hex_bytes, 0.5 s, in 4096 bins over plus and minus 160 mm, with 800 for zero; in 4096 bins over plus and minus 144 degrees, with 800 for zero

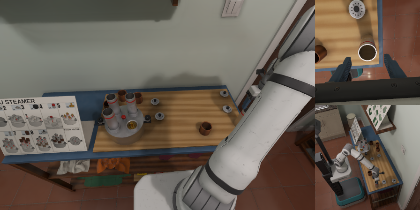R 471 568 470, 0 100 -1, 100 0 6, 68. Base. Camera 753, 0 77 64, 100 0 0

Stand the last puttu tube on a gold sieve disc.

7F780B851800800800613800800800
